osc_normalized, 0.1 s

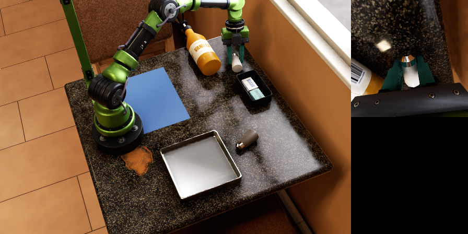R 507 152 765, -9 -29 -95, 96 -29 0, 32. Camera -69 -955 1928, 18 62 -77, 93 -35 -7

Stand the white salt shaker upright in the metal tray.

[-0.004, -0.004, 0.053, 0.021, -0.007, 0.056, 1.00]
